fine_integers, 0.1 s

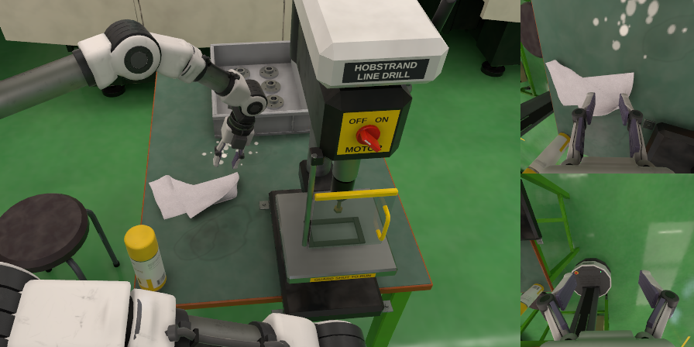R 680 -247 1047, 0 0 -100, 0 -100 0, 96. L 583 486 827, -31 1 -95, 95 6 -31, 40. Camera 592 -428 1732, 6 69 -72, 100 -9 0
68004,-24742,104700,31390,-15,-49,9600,58282,48598,82690,-19850,-20992,3019,3954

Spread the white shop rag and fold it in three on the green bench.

67943,-24738,104744,31398,-17,-14,9600,53628,47621,84291,-21924,-20178,2002,3954
